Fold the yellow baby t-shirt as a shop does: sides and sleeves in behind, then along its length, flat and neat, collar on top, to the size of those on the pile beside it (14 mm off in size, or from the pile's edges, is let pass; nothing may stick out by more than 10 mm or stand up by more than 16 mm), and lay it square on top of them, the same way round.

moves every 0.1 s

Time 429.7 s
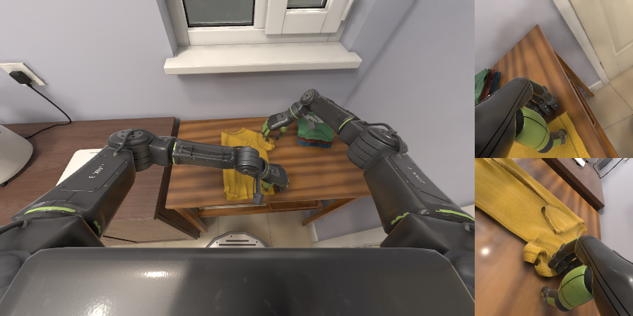C558 R542644365493600500401493492031t515524624i521570625m504570625r487571621l473573610e584577301 L536644302501600501400501493032t515477625i521430625m504430625r488429622l472427609e437581304 E500557

R499499499
hold
hold
R498499498500500501500r500495500l500496500 L499500499t500499500r500505500l500505500
Rt500505500i500498500m500498500r500494500l500494500 L498500499t500494499i500503500m500502500r500506500l500506500
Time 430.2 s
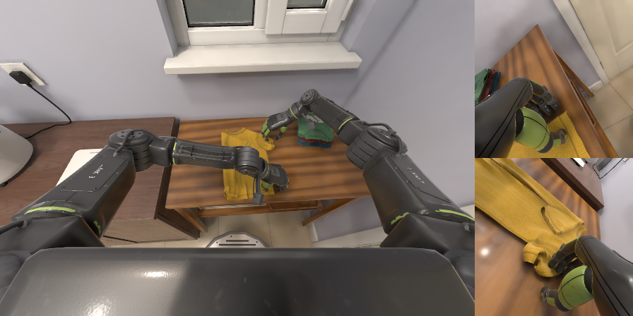C558 R541643365492600500401492492031t515523624i521570625m504570625r487568622l473570610e583577301 L536644302501600501400501493031t515476625i521430625m504430625r488432622l472430609e437581304 E500557

R498500498500500502500t501510498i500496499m500497499 L497500499t500496500i500504500m500504500r500503500l500503500
R497500498i500496499 L497500499t500496499i500502499m500502499r500503500l500503500
R497500498500500502500t501511497i500494499m500496499r500498500l500498500 L497500499t500497500i500504500m500504500r500501500l500501500
R497499499500500502500t500504499i500497500m500498500 L497500499i500502500m500501500r500504500l500504500
R498499499500500502500t500505499i500497500m500497500r500498500l500498500 L497500499500500499500t500498500i500502500m500504500r500502500l500502500
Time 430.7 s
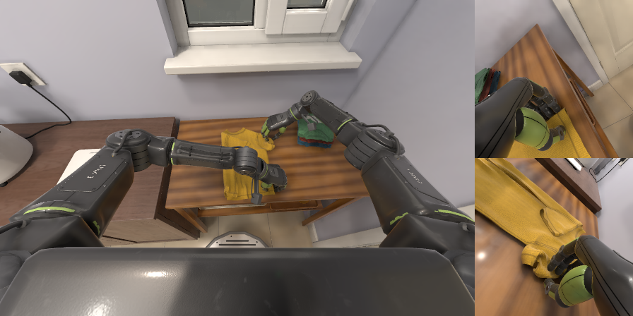C558 R540644365489599499401489492013t516536622i521563624m504565624r487564621l473566610e583578301 L535644302501600501400501493021t515471624i521435625m504434625r488436622l472434609e436581303 E500557

R498499499t499496503i500499501m500497501r500497500l500497500 Lm500501500r500504500l500504500
R498499498500500502500i500499501m500497501 L498500499t500494498i500503499m500502499
R497498498t499498502i500498501m500496501r500496500l500497500 L497499499t501489497i500506499m500503499
R498500499500500502500t499500501i500496500m500496500 Lt501488497i500506499
R498500499t500502499i500498499m500499499r500496500l500496500 L498499499r500501500l500501500
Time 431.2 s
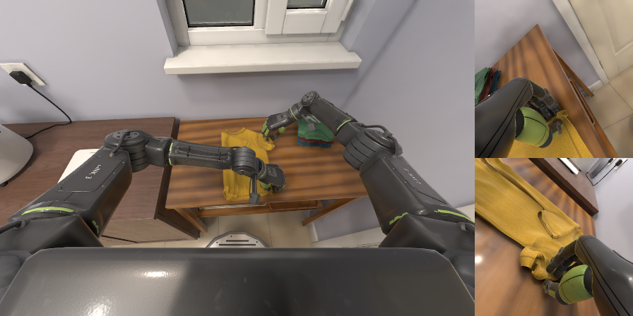C558 R539643365485599499401485492010t516535624i521560625m504560625r487559622l473561610e582579301 L534645302501600501400501493004t516459621i521441624m504438624r488440622l472438609e434581303 E500557

R497501498499500502500t500509498i500496499m500497499r500496500l500495500 L498499499t500495499i500503499m500502500r500502500l500502500
R497500498t501514495i500494498m500496498 L497499499i500503499m500503499l500503500
R497499498500500502500 L497499499t500497499r500502500
Rr500499500 Li499504499m500502500r500502500
R499499498t501506498m500499500 L498499499t500497499
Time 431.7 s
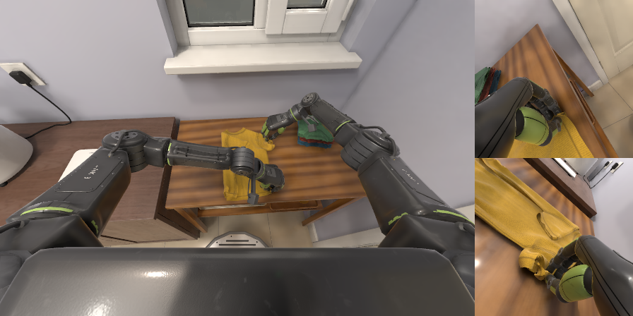C558 R539644365482598498402482492000t516543621i521557624m504557624r487555622l473557610e581579301 L533645302502600501400502493000t516457621i521442624m504441624r488443622l472441609e433581303 E500557

Ll501501500
Ri499495499 Lt500496499m500501500r500501500
Rr500499500l500499500 Li500504499l500501500
Lm500501500r500501500l500501500
Rt501507498m500498500 Li500505499m500502500r500501500
Ri500495498 Lt501496499l500501500
Ri500494498r500499500l500499500 Lt501495499r500501500
R499498499t501508497 L500499499500500499500i500505498r500502500l500501500
R499496499500501498500 L499498499t501494498i500506498m500502499l500502500
